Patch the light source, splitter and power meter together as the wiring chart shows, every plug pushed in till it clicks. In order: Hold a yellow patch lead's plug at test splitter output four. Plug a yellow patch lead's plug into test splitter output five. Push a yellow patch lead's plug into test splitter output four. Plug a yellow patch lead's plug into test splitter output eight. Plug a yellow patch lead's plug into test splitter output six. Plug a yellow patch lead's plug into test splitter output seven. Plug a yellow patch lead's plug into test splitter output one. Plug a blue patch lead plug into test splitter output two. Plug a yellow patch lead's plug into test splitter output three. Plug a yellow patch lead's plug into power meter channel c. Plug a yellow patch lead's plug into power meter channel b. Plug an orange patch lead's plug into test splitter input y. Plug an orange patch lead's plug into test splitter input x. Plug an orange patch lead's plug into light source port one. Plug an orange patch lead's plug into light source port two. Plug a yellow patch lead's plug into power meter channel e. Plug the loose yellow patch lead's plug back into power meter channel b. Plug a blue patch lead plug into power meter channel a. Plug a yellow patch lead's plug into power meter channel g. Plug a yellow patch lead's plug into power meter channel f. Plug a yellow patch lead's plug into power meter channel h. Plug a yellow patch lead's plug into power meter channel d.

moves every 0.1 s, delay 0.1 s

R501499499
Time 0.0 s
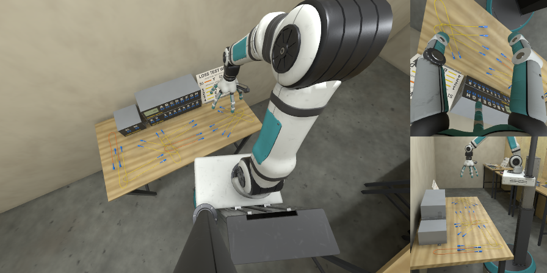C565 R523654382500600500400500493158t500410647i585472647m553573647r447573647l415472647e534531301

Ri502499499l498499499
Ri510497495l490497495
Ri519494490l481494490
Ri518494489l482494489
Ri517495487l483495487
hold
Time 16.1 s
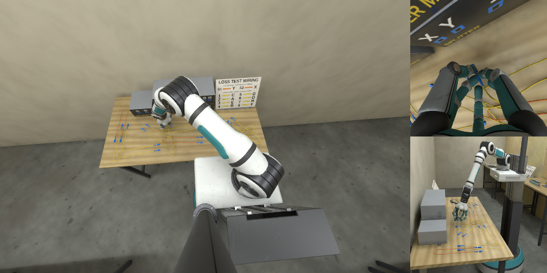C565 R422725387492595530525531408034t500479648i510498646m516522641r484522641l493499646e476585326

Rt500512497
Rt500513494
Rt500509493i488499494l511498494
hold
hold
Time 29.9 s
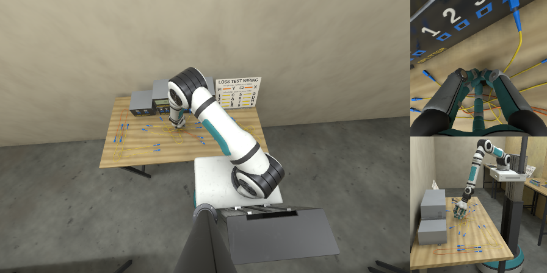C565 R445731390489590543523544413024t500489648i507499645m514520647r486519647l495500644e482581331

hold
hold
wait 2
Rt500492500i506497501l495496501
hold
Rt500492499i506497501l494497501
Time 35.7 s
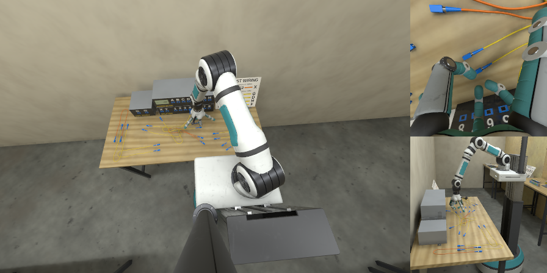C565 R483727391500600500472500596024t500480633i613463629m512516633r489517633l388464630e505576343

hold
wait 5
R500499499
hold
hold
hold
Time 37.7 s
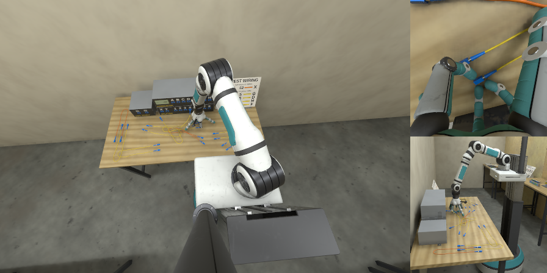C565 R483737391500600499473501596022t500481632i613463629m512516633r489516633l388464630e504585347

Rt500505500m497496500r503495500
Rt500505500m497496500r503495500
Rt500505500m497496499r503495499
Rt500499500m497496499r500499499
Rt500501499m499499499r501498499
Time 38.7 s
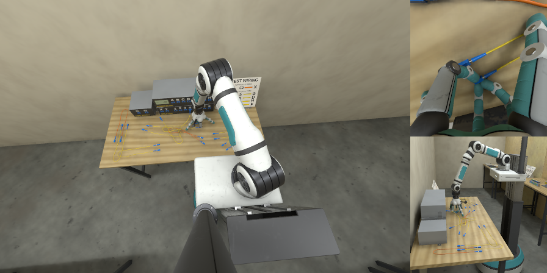C565 R483737391500600499473501596008t500489632i607465634m507510633r493510633l393465634e504585347

Ri494502505l507502505
hold
Ri494502505l506502504
R501500500i494502505l506502505
R501496500
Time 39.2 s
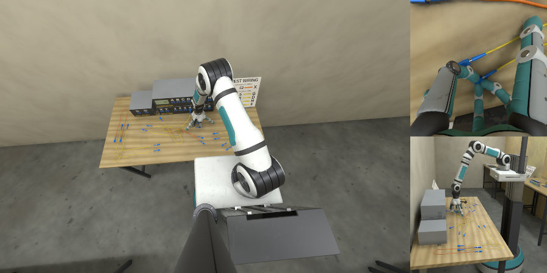C565 R483737391500600499473501596008t500489633i605466636m507510633r493510633l396466636e504585347

R501492499501503500500
R501490497501510500500
R501489495501515500500
R501492495500517500500
R501497495500518501500
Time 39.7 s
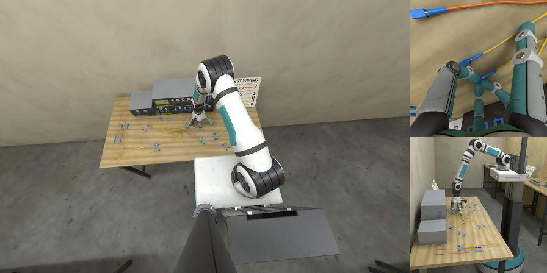C565 R484733390501600500489500599008t500489633i600468640m507510633r493510633l401468641e504581345

R501500494500518501500
R501499494500518500500
R501499495500518500500
R501499495500518500500
R501499495500518500500
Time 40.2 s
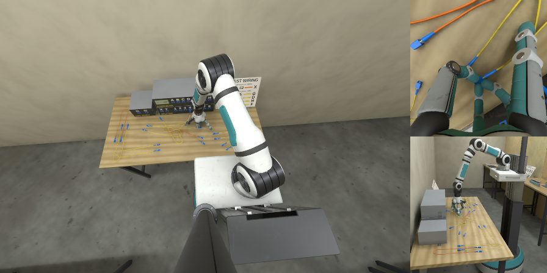C565 R484733387500600500524500597008t500489633i600468640m507510633r493510633l401468641e504580345

R501501495500515500500
R501508496500509500500
R501513498
R501509499
hold
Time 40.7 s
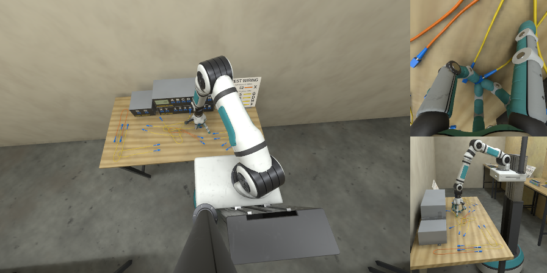C565 R484736386500600499541501591008t500489633i601467639m507510633r493510633l400467640e503582345

hold
Ri499500500l501501500
Rt500502497i501500499m498498497r502497497l499500499
Rt500497499i502500499m501502499r498502499l494499496
Rt500492500i509497493m504506499r495506499l492498494
Rt500491501i508497493m505507500r495507500
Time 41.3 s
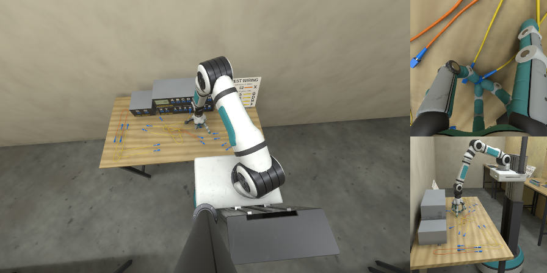C565 R483737386500600499541501591009t500488632i603466638m507511632r493510633l397466638e503582346

Rt500492502i507498494l495498496
Rt500493502i504499496m502502501l494498495
Rt500494502
Ri503499497l498499498
Rt500497502
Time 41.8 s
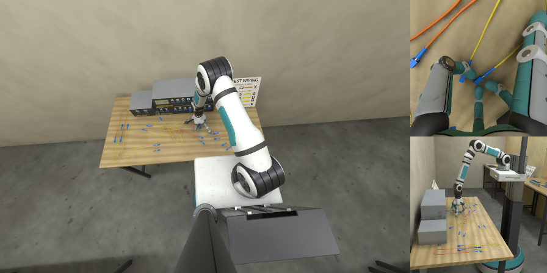C565 R484737386500600499541501591026t500479632i610464632m512517633r488517633l388464630e503583346

hold
hold
R501486499t500499502
R501473499
R501478499t500502500
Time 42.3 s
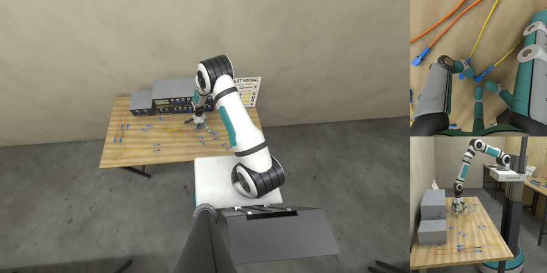C565 R484733386500600500541500591028t500476634i611464631m512517633r488517633l387463629e503581345

hold
R501499500t500502499
hold
hold
hold
R500498499500493500500t500501500r500499500
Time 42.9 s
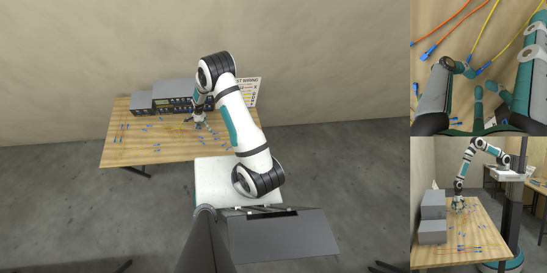C565 R484730386500600499541500591026t500479633i611464631m512517633r488517633l387463629e504577343

R499497500499486499500
R498496500497479497500m499499500
R498496500496473496500
R498496501495471497500
R498496501495471497500
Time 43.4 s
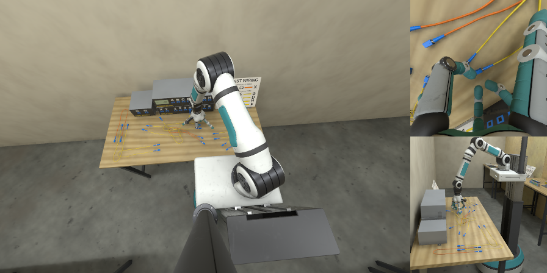C565 R483729386504600496512503599025t500480633i611464631m512516633r488516633l387463629e503577343

R498496500495471497500
R498497500494470497500
R498497500494471497500
R498496500494471497500
R498496500493471497500
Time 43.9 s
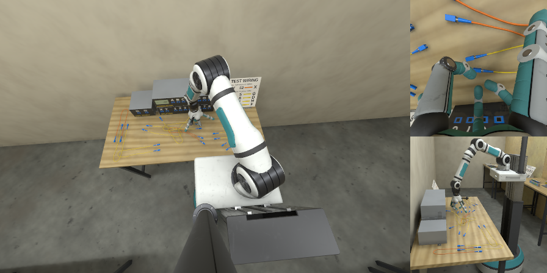C565 R482727387514599491458514589024t500480633i611464631m511516633r488516633l387463629e500580343

R498496500493472497500
R498496500493472497500
R498496500492472497500
R498497500493478497500
R498497500496485498500
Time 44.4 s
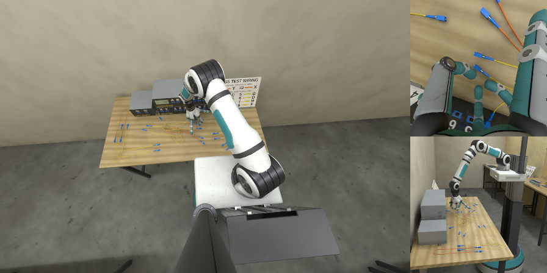C565 R480726387525596487419528552024t500480633i611464631m511516633r488516633l387463629e496583342

R500498499498492499500
hold
hold
hold
R501508499500496500500
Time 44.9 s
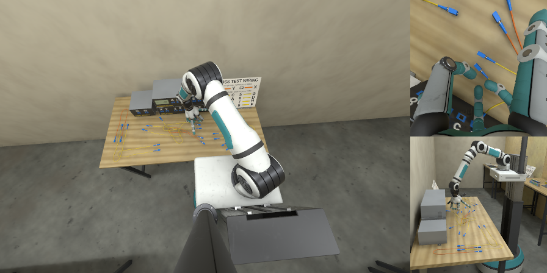C565 R480725387529595487413531538024t500480633i611464631m511516633r488516633l387463629e495585342

R500517498500491500500
R500520497500490500500
R500519497501490501500
R501515498
R501510499500498500500r501500500
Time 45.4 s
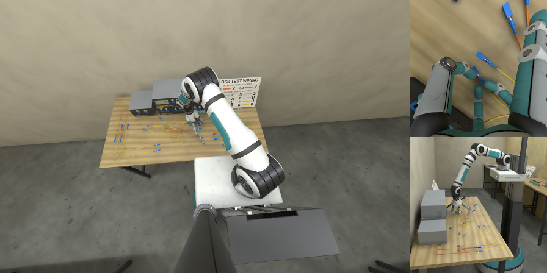C565 R480734387530595492408531525024t500480633i611464631m511516633r488516633l387463629e493590343

R501504500
hold
Rm500501500
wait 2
Rt500503499m499498500r502498500
Rt500505499m497496500r503496500
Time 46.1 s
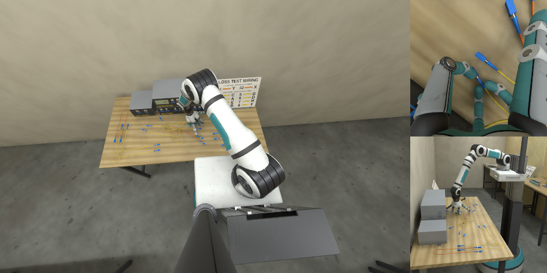C565 R480736387530595492408531524024t500480633i611464631m511516632r488516632l387463629e492592343

Rt500505500
Rt500502500m499499500r501499500
Rt500502499i501500499m499499499r501498499l501501501
Rt500504498i497501502m498497498r503497498l504502504
Rt500503498i494502505l506502506
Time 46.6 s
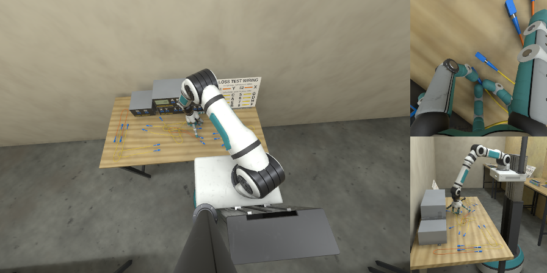C565 R480736387530595492408531524014t500485632i611464631m509512632r491512632l388464630e492592343

Ri493502505l506502505
Rt500501499i496501503m497498498r502498498l506502505
Ri498500501m497498499l506502505
Rt500501500l506502505
Ri501500499
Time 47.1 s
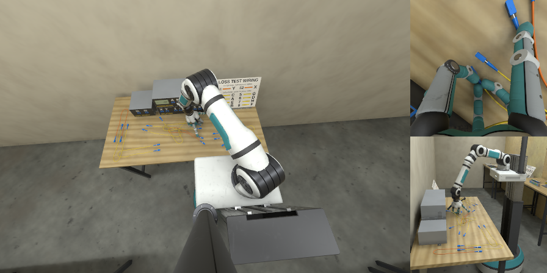C565 R480736387530595492408531524009t500488630i598468641m508510631r492510631l397467638e492592343

hold
R501497499r503499499l501500500
R501494499i505498497r502499499l500500499
R501485499i506498496m498499499l499500499
R501469499i506498495r502499499l502501501
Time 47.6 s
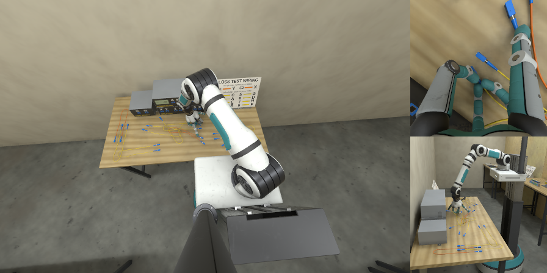C565 R480735387530595492408531524009t500488631i597469642m508510632r492510632l401468640e492591343

R500462500i506498496m498500499l504501502
R501477499l502500501
Rt500500501i506498496l499499499
R501499500l497499498
Ri504499497m499500499r502500499l497499498
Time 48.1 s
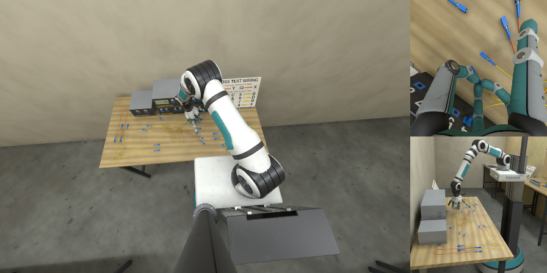C565 R480724387530595492408531524009t500488631i603467638m508510632r492510632l402468640e494582340

Rt500499501m499500500r501500500l497499498
Ri505498496l504501502
Ri493502505l509503505
Ri494502505l514505507
Ri487504509l514505507
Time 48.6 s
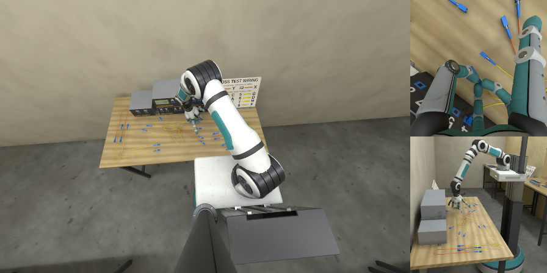C565 R480724387530595492408531524010t500488632i603467638m509510632r491510632l406469642e494582340

Ri487504508l514505506
Ri486505508l515505505
Ri486505507l515505504
Ri486505506l515505503
Ri485505505l515505502
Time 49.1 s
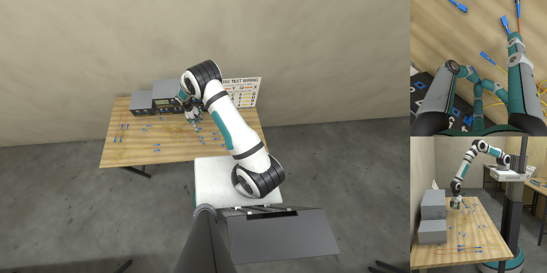C565 R480724387530595492408531524010t500488632i584473649m509510632r491510632l429477651e494582340

Ri485505505l515505502
Ri485505504l515505501
hold
hold
Ri506498498l503501499
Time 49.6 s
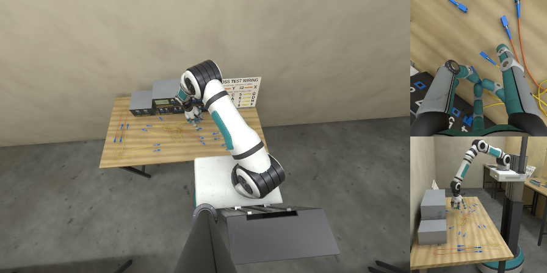C565 R480724387530595492408531524010t500488632i563480656m509510632r491510632l449484653e494582340

Ri494502500l515505498
Ri484505501
Ri485505501l513504499
Ri485505500l511503499
Ri485505499l511503498
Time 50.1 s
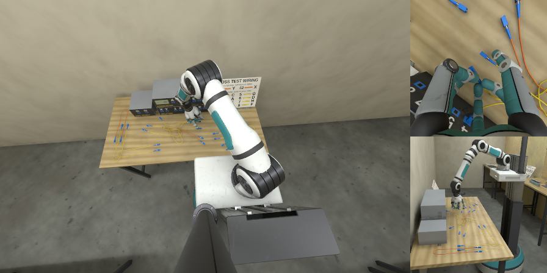C565 R480724387530595492408531524010t500488632i549484656m509510632r491510632l466489651e494582340

Ri485505498l511504498
Ri485505498l511504497
hold
hold
Ri492502497l506502498
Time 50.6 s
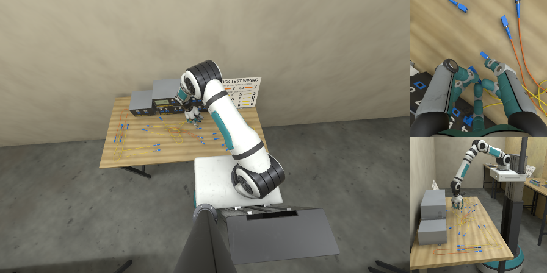C565 R480724387530595492408531524010t500488632i530490654m509510632r491510632l479493648e494582340

Ri491503497
Ri492503497
Ri493502497
hold
Ri496501497
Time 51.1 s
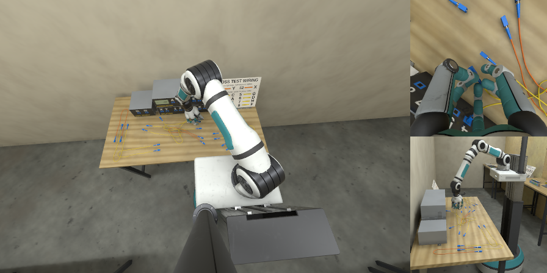C565 R480724387530595492408531524010t500488632i519494650m509510632r491510632l484495646e494582340

Ri497501497
hold
hold
Rt500499507i494502500l506502500
Rt500502505i494502500
Rt500503504i494502499l506502499
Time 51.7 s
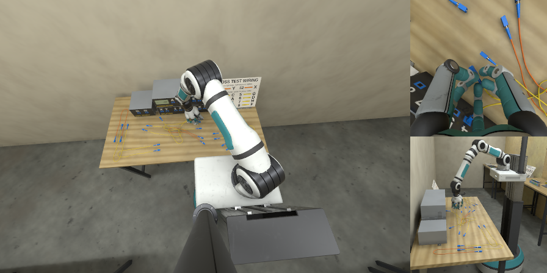C565 R480724387530595492408531524010t500487636i513496647m509510633r491510633l487496647e494582340

Rt500499505i495502500l504501500
Rt500493507i496501500l506502499
Rt500485509i494502499
Ri497501498l503501499
Rt500494502i495501497l505500497
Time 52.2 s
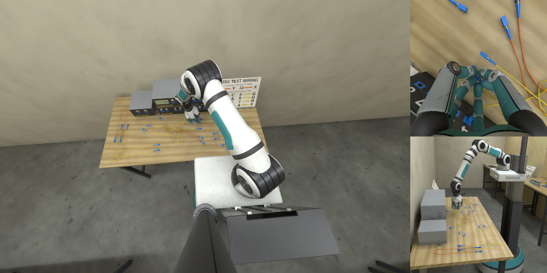C565 R480724387530595492408531524017t500478646i510498648m509511633r491510633l490498648e494582340

Ri495500497l507500496
Ri493500496l508500495
Ri491500495l509500494
Ri489500494l510501494
Ri489502493m504505499r496505499l512503492
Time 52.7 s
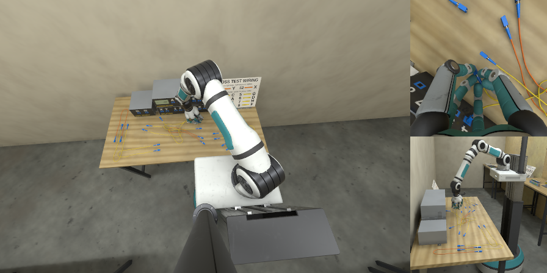C565 R480724387530595492408531524019t500475647i510497647m509510633r491510633l491497647e494582340

Ri487503492m504506501r496506501l513503492
Rm506510506r494510506
Ri487501493
Rr497504504l513501493
Rm502502503r498502503
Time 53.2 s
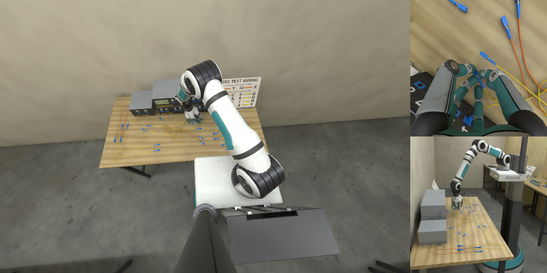C565 R480724387530595492408531524034t500475647i509498647m515520638r485520637l491498646e494582340

Rm502502503r499502503
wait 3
Rt500508500
hold
hold
Rt500506499
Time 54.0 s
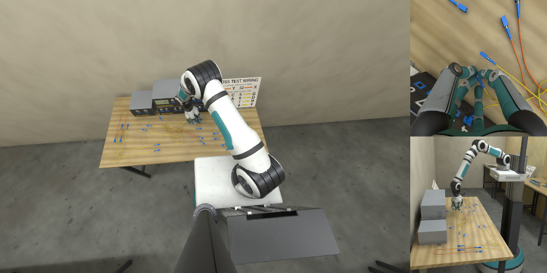C565 R480724387530595492408531524034t500481647i509498647m517522641r484522641l491498646e494582340

Rt500508498
Rt500509498
hold
hold
Rt500497499
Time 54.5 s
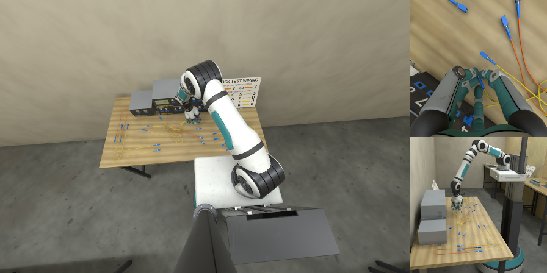C565 R480724387530595492408531524030t500486647i509500647m517522641r484522641l491500646e494582340

Rt500495498
Rt500493498
Rt500496498
Rt500499500i487501493l513501493
Rt500503501
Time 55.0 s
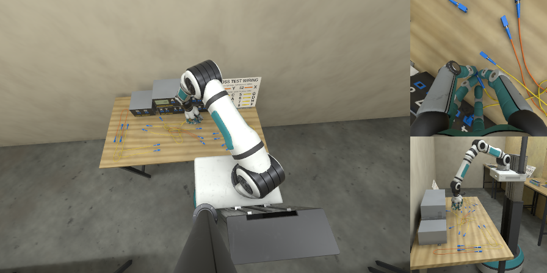C565 R480724387530595492408531524035t500479645i509499647m517522641r484522641l491499646e494582340

R501499500501498499500
R500497502503493498500
R499495503504486495500
R499494503506480492500
R499495503507475490500
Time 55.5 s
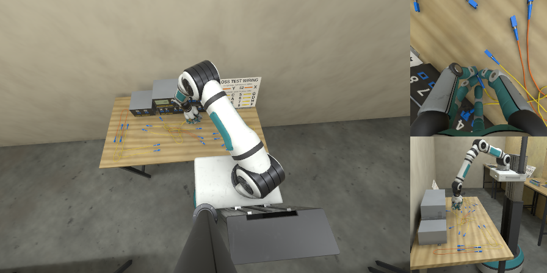C565 R479722388536593501407536512033t500482646i510499647m517522641r484522641l491499646e492581339

R499495503507473490500
R499495503506473490500
R499495504506473491500
R500495505506473491500
R500496505505473491500
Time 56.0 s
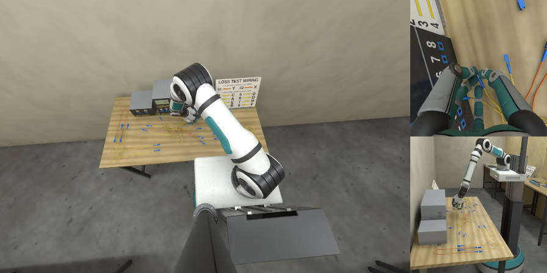C565 R479720392544583535422554469033t500482646i510499647m517522641r484522641l491499646e485579332

R499497505504473491500
R499498506503472492500
R500499507502472493500
R501501507502472493500
R501503507501471494500
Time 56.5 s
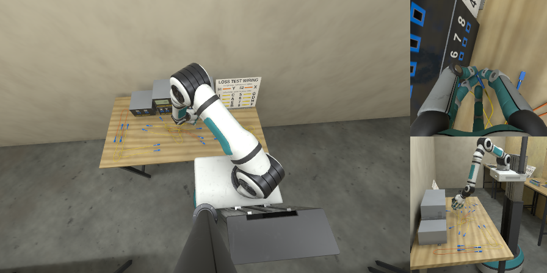C565 R478719397532576557452565441033t500482646i510499647m517522641r484522641l491499646e484578331

R500504507500471495500
R500504508500473495500
R501505508499474496500
R501505507499476497500
R501505506499482498500
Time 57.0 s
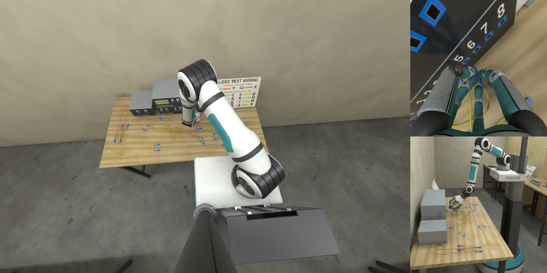C565 R477722401507574566493567426033t500482646i510499647m517522641r484522641l491499646e489578335

R500504505500489499500
hold
hold
hold
R500500507503500501500
